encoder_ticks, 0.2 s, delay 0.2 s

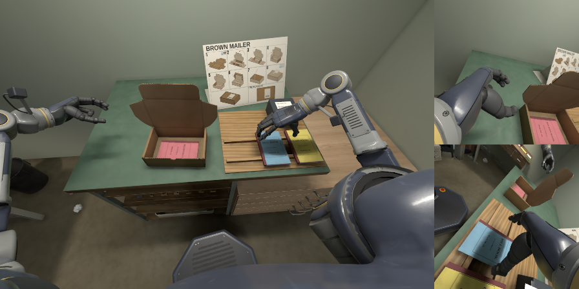R joints 75 61 -67 85 95 -99 -72, 419 -338 932, 0 0 -100, 17 99 0, 96, tips 15 -21 118, 21 114 120, 4 115 120, -13 116 116, -28 112 97. L joints 55 61 -55 64 98 -65 9, 621 274 1012, 2 -82 -57, -100 -3 0, 58, tips 15 -10 124, 24 -83 125, 6 -83 125, -10 -40 66, -22 -39 60. Torso joints 568. Base. Head -14 54. Camera 104 -18 1419, 56 -14 -81, -25 -97 0
2901,2747,1288,3019,3131,923,1225,96,15,-21,118,21,114,120,4,115,120,-13,116,116,-28,112,97,2679,2743,1426,2775,3167,1307,2155,58,15,-10,124,24,-83,125,6,-83,125,-10,-40,66,-22,-39,60,568,0,0,2048,1884,2667

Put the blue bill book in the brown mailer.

2918,2700,1239,3000,3090,965,1173,96,15,-21,117,21,118,117,4,115,120,-13,115,117,-28,113,97,2679,2744,1426,2775,3167,1307,2155,57,14,-11,124,23,-82,126,6,-83,125,-10,-40,66,-21,-39,60,567,0,0,2048,1886,2667
